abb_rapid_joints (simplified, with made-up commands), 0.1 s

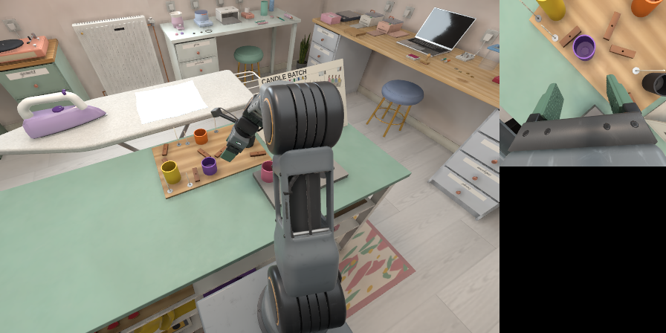R joints 17 26 102 40 49 82, 551 -55 149, 29 41 -86, 82 -58 0, 72. Torso joints 461. Base. Head -26 48. Camera 11 132 687, 60 -29 -74, -44 -90 0
MoveAbsJ [16.9,25.7,102.5,39.8,48.9,82.5], v10, fine, tool0;
g_MoveTo 72.4;
Set_torso [460.6];
Set_base [0.0,0.0,0.0];
Set_head [-26.0,48.0];

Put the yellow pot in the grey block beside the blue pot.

MoveAbsJ [10.7,30.1,95.9,37.4,53.6,79.6], v400, fine, tool0;
